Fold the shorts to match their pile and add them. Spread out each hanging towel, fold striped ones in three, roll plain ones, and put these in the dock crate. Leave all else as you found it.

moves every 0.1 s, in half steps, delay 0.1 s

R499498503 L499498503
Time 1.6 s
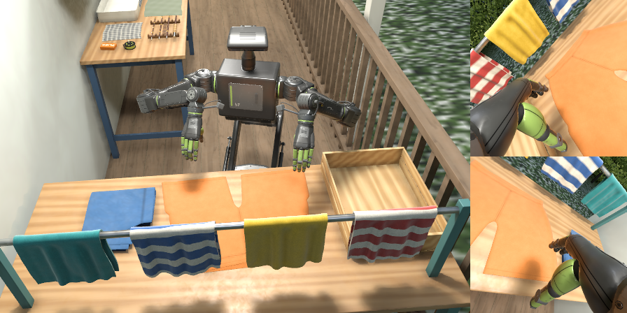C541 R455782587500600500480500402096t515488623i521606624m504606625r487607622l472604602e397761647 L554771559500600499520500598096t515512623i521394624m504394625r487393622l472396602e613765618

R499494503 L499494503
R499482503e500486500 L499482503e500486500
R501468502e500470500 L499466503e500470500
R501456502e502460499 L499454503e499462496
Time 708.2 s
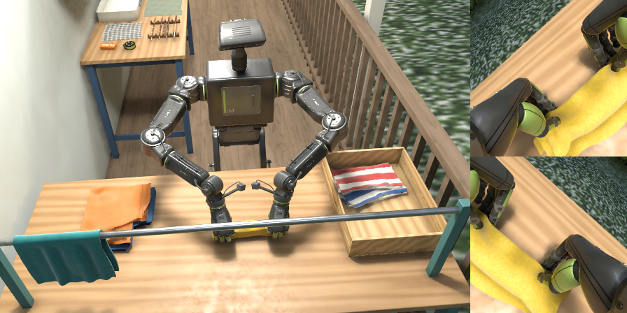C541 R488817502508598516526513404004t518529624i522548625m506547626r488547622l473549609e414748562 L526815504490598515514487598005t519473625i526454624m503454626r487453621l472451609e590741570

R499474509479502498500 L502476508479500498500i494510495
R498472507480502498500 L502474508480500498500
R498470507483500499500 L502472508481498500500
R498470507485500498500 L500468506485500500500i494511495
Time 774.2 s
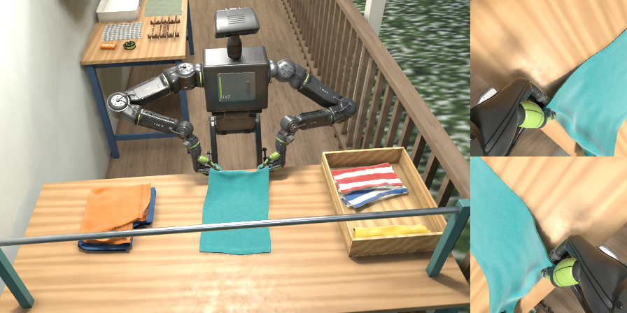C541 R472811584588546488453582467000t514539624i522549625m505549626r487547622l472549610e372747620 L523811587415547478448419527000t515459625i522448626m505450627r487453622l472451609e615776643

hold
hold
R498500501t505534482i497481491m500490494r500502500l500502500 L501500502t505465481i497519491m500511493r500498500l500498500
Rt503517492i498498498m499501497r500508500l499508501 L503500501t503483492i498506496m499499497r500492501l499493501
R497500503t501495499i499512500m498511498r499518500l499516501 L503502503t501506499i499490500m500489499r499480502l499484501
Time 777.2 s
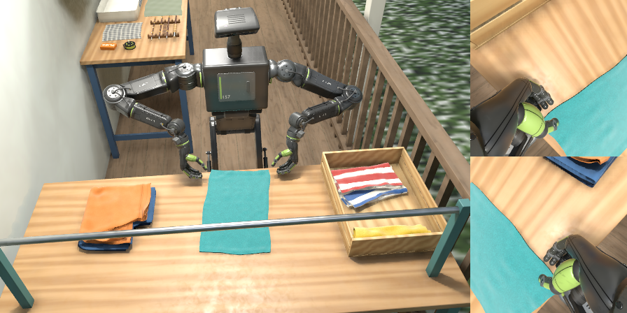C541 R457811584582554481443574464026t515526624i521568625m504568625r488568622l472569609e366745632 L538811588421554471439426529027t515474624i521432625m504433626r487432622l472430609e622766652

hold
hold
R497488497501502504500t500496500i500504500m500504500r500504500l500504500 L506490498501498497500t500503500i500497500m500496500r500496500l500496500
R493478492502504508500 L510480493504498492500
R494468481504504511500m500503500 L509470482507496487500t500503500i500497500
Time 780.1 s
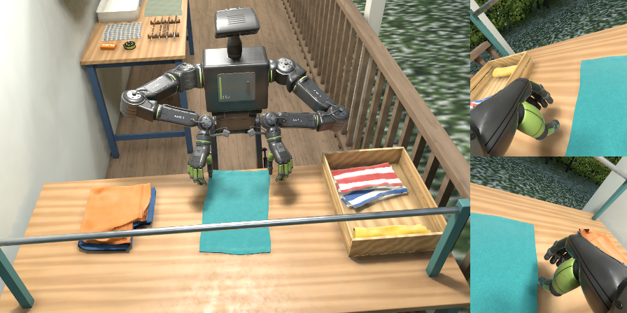C541 R466795554518597484458493409034t515522624i521571625m504571625r488572622l472573609e394729596 L532795558484597483448507585033t515477624i521429625m504429626r487428622l472426609e599761610

R520506458505470503500 L489506457505528496500
R520510458503472503500 L488510455506528498500
R522512456504472505500e515500489 L486512454504530499500
R522512457506472505500e521496487 L486510454503528497500
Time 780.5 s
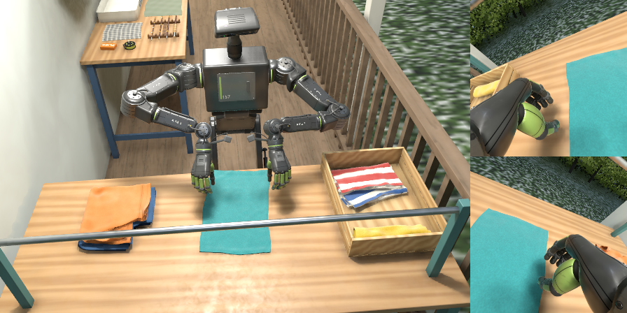C541 R470798545517598492480495402034t515522624i521571625m504571625r488572622l472573609e397729595 L529797548485598491468504595033t515477624i521429625m504429626r487428622l472426609e598759608

R524512457503474503500e521500487 L486512454503526497500
R522516457503474503500e523504487 L486516454506526498500
R522516457503474503500 L488514454504524499500
R522514457503476503500 L486514456503524497500
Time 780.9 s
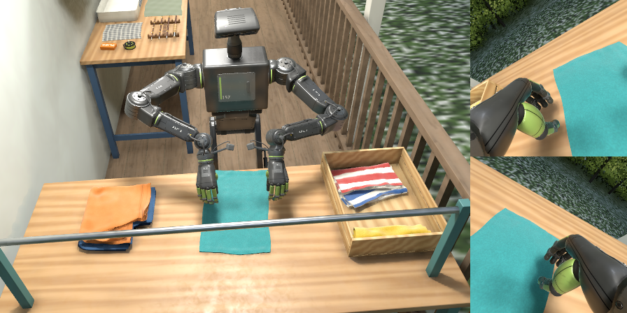C541 R475802535514599499500499400034t515522624i521571625m504571625r488572622l472573609e402729592 L526801538486599498488500599033t515477624i521429625m504429626r487428622l472426609e594759605

R522518457503478503500 L486516456503524497500
R522518457503478503500 L486518456503522497500
R521518460503478503500 L487518458503520497500e469494480
R518514469503482501500 L490512468501516497500
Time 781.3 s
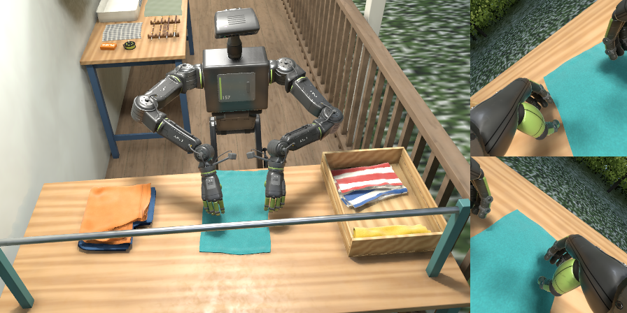C541 R481806524511599506520503402034t515522624i521571625m504571625r488572622l472573609e410732587 L523806527489599505508496600033t515477624i521429625m504429626r487428622l472426609e588758601

R512510479501488502500 L493506477500512500500
R505502490 L495504491
hold
hold
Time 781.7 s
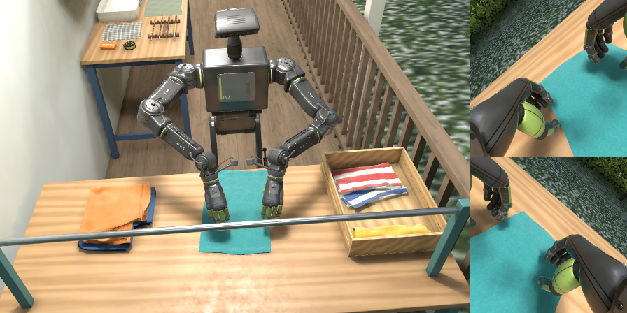C541 R482808521510599507525504403034t515522624i521571625m504571625r488572622l472573609e413733586 L522807523490599506513496599033t515477624i521429625m504429626r487428622l472426609e585758599

hold
B501500500
B507502496
B519505488
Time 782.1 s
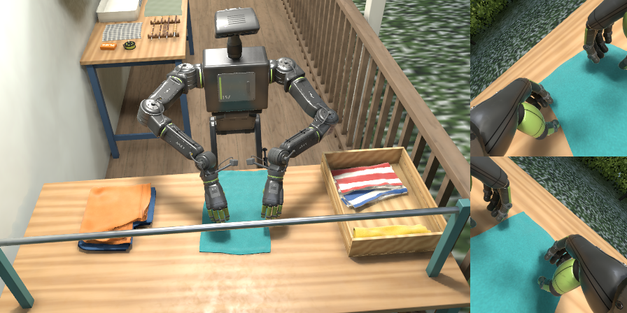C541 R482808521510599506525504403034t515522624i521571625m504571625r488572622l472573609e413733585 L521807523490599505514496599033t515477624i521429625m504429626r487428622l472426609e585758598

B531507480
B539509475
B542510474
B540509476
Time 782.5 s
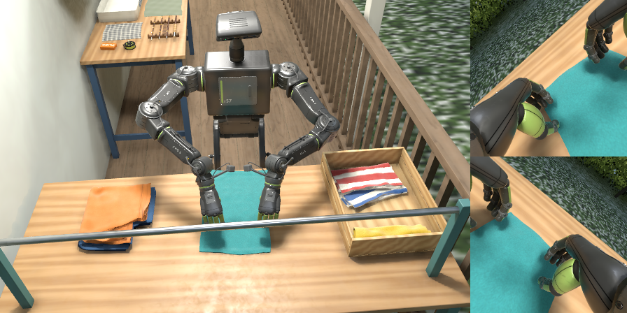C541 R477808508510599506519504402034t515522624i521571625m504571625r488572622l472573609e412734576 L516807508490599506519496598034t515477624i521429625m504429626r487428622l472426609e584758576

B532507480
B519505487
hold
hold
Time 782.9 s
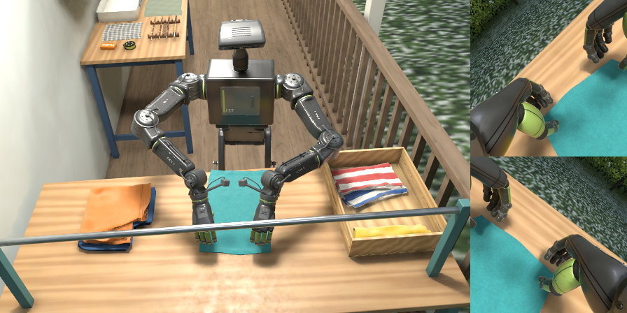C541 R472809497511599506514504401034t515522624i521571625m504571625r488572622l472573609e409733570 L511808494490599507524496597034t515477624i521429625m504429626r487428622l472426609e584758564

hold
hold
hold
hold
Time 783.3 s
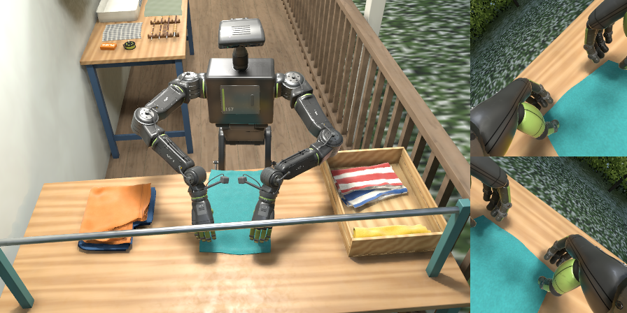C541 R472808498510599505514504401034t515522624i521571625m504571625r488572622l472573609e410733571 L511807496490599506524496597034t515477624i521429625m504429626r487428622l472426609e583758564

hold
hold
hold
hold
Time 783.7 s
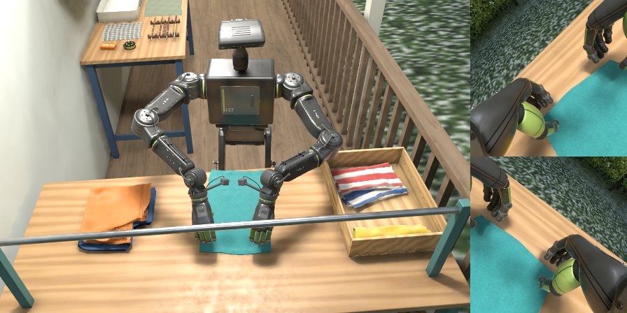C541 R472808498511599505514504401034t515522624i521571625m504571625r488572622l472573609e410733570 L511807496490599507524496597034t515477624i521429625m504429626r487428622l472426609e583758564

hold
Le500476494
Le501454489
Le499452490
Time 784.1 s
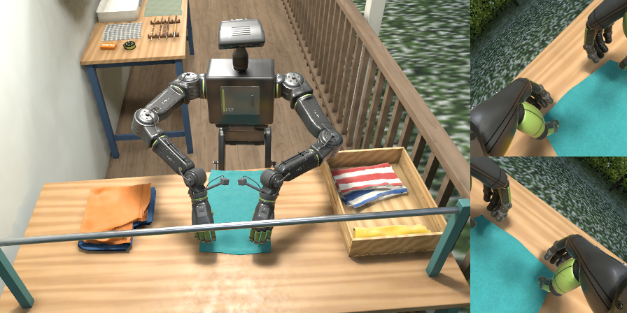C541 R472808498510599506514504401034t515522624i521571625m504571625r488572622l472573609e410733570 L511807496490599507524496597034t515477624i521429625m504429626r487428622l472426609e583753563

Le498454492
Le496452493
Le491454492
Le487454492
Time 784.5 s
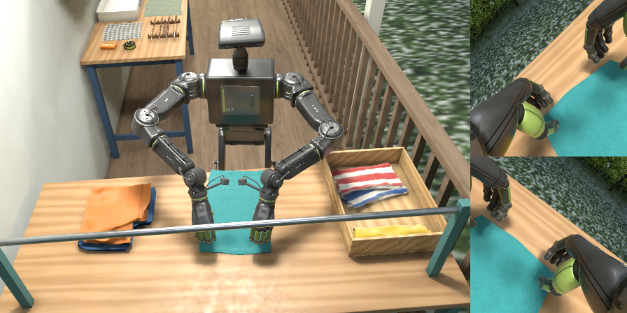C541 R472808498510599505514504401034t515522624i521571625m504571625r488572622l472573609e410733570 L511807496490599507524496597034t515477624i521429625m504429626r487428622l472426609e583743561

Le490466495
hold
L501496502
hold
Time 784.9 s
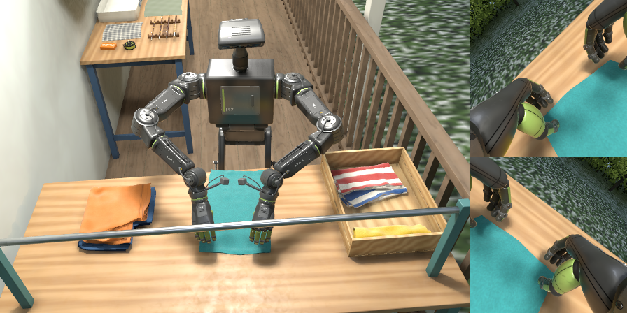C541 R472808498511599505514504401034t515522624i521571625m504571625r488572622l472573609e410733570 L511807496490599507524496597034t515477624i521429625m504429626r487428622l472426609e582738561

hold
R501498502 L501498502
R502504499 L500506500
R501514496 L499512496
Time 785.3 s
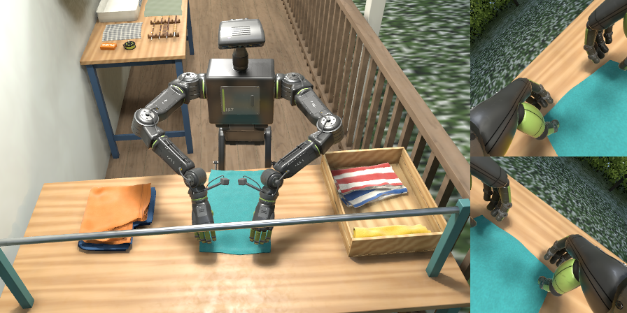C541 R472809497510599506514504401034t515522624i521571625m504571625r488572622l472573609e410734570 L511808495490599507524496597034t515477624i521429625m504429626r487428622l472426609e582739561

R501522491498500501500 L500520492498500501500
R503524489 L500524487
R503526489498500501500 L500526485497500499500
R505526488 L498524488
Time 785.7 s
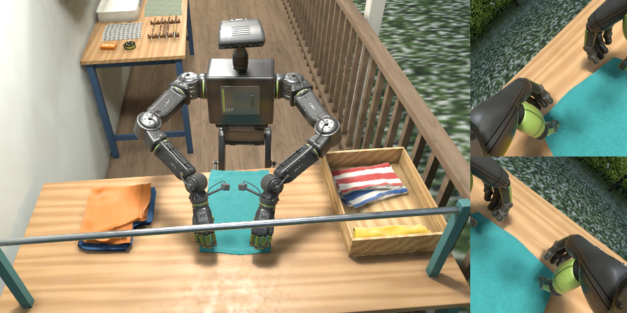C541 R472814495510599505514503401034t515522624i521571625m504571625r488572622l472573609e413738569 L511813492490599506524497597034t515477624i521429625m504429626r487428622l472426609e579742560

R503526489497500499500 L499526490496500501500
R501526489496500499500 L500526487496500501500
R501526491 L501526489
R502528493 L498526494497500499500
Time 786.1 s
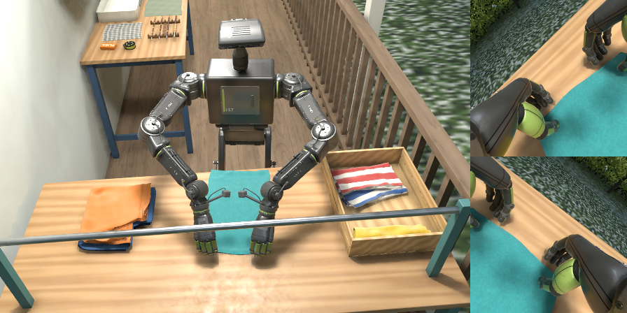C541 R473820492511599503514501401034t515522624i521571625m504571625r488572622l472573609e416742568 L511819489490599504524498597034t515477624i521429625m504429626r487428622l472426609e577747560

R501530496498500501500 L499528498
R501530497 L499530498498500501500
R499532503 L500530500
R498530501t501503500 L502528499m500498500
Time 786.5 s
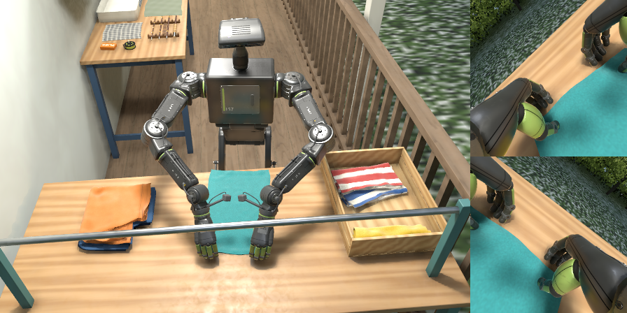C541 R473823491511599501514500401035t514521624i521571625m504571625r488572622l472573609e418745567 L511822489490599502525500597034t514479624i521429625m504430625r487428622l472426609e575749559

R498524501 L502524499
R498520501 L502520499t501498501m500497501
R496516501t501503500 L502516499
R496514501t501504500 L504514501
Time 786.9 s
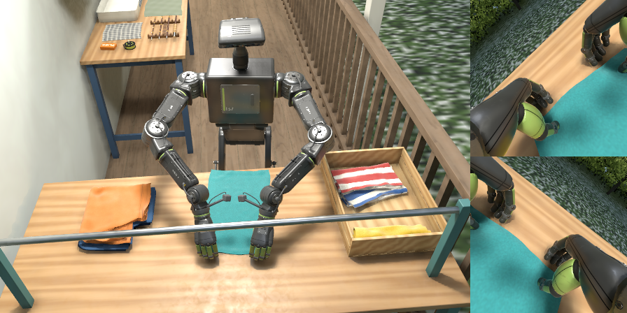C541 R473823491511599502514501401036t515520624i521571625m504571625r488572622l472573609e418745567 L511822488490599503525499597035t515480625i521429625m504430625r487428622l472426609e574749559

R496512501m500502501 L504512501t501496500m499497501
R496510501t501505500 L503510501
L503510501
Rt501506500m500502501
Lt501495499m500498501
hold
R498510501m500502501
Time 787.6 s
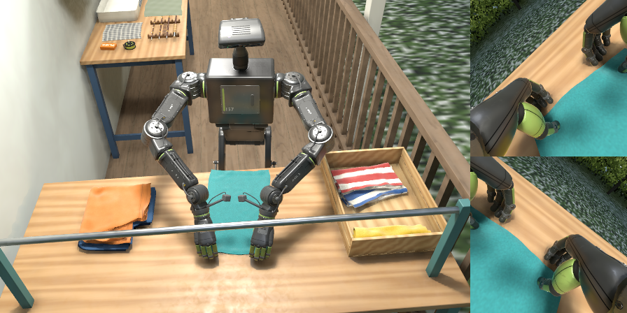C541 R473823491511599502514501401034t516522625i521571625m504571625r488572622l472573609e417745567 L511822488490599503525499597033t516477624i521429625m504429625r487428622l472426609e575749559

Rt500505500
Rt500504500i500496500m500496501r500495500l500495500 L503508503t500494500i500505500m500504501r500505500l500505500
R499508504t499502499m500495500 Lt499496500m500504500
R500508506499502503500t499501499i500496500m500495500r500494500l500495500 L501508504t499496500i500505500m500505500r500505500l500505500
R499508509i500495500m500494499r500494500l500495500 L502508508t499496500i500505500m500506500r500506500l500505500
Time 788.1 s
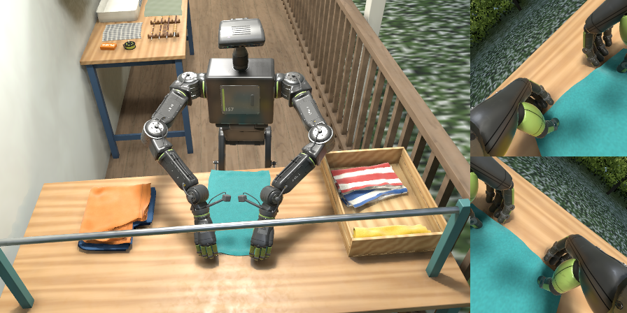C541 R473823491510599502514500401029t515523624i521568625m504567625r488567622l472569609e417745567 L511822488490599503525500597026t515474624i521434625m504432625r487433622l472431609e575749559

R499506509m500495500r500494500l500494500 L503508510i500505500m500505500l500505500
R499506509t500499500i500495500m500495500r500494500l501494500 L505506509t500496500i500505500m500505500r500506500l501505500
R499506509i500495500m500496500r500494500l501494500 L505506509t500496500i500505500m500505500r500506500l501505500
R497506509i500495500m500495500r500494500l500494500 L503506510t499496500i500505500m500505500r500506500l500505500
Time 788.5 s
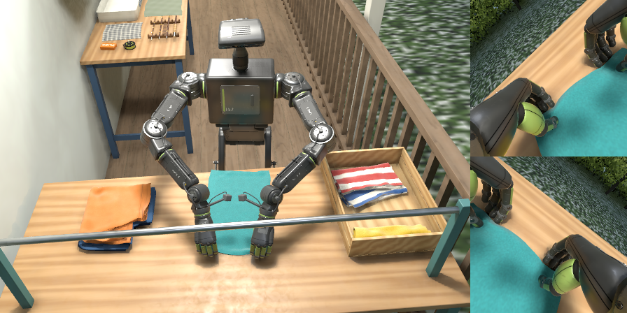C541 R473823491510600502514500401021t515526623i521562625m504561625r488559622l473561610e417745568 L511822489490599503525500597016t516470624i521439625m504438625r487440622l473437609e576749560

R497506511502500499500i500495500m500495500r500494500l500494500 L503506510t499496500i500505500m500505500r500506500l500505500
R499506511i500495500m500496500r500494500l500494500 L503506510t499496500i500506500m500505500r500506500l500505500
R499508511i500495500m500496500r500494500l500494500 L505506509t500496500i500506500m500505500r500506500l500505500
Ri500495500m500496500r500494499l500494500 Lt500496500i500506500m500505500r500506500l500505500
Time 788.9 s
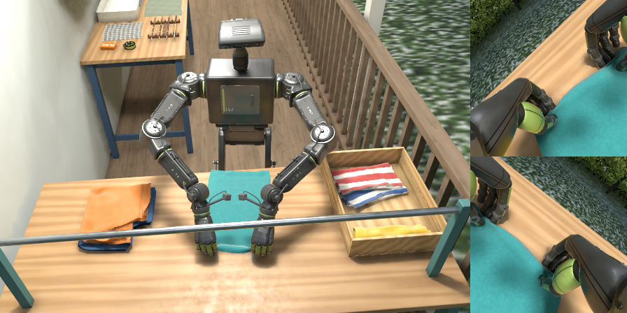C541 R473823493510599502514501401015t516526623i521556626m504556625r488552622l472554610e416745568 L511822490490599503525500597005t516465624i521445626m504444625r487447622l472443609e577749560

R497508511i500494500m500496501r500495499l500495500 L504508507t499496500i500507499m500505500r500506499l500505500
R497508511503500501500i500494499m500496500 L505508509502500499500t499495500i500507498m500505500l500505500
R497508509i500494498m500496500 Lt499495500i499504499m500506500l500505500
Rt499497501i500495499m500496501 L502508508t499496499i499506498m500502499
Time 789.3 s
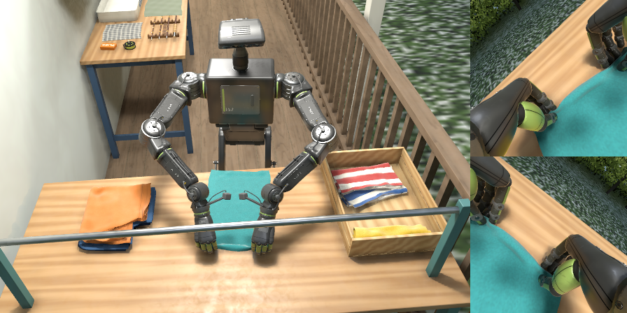C541 R473823493510599503514501401009t516526623i521549625m504550625r488547621l472549610e415744568 L511821491490599503525499597000t516463625i522447627m503448626r487453621l472449609e578749560

R498506507m500496501 L502508508t500487496i498512496m501505498
Rt500508500i499498500m500500499 Lt501479491i498517493m501507496
R498508507t501518496i499493497m500498498 Lt502476490i498518493m501508496
Rt502525493i498489495m500496497
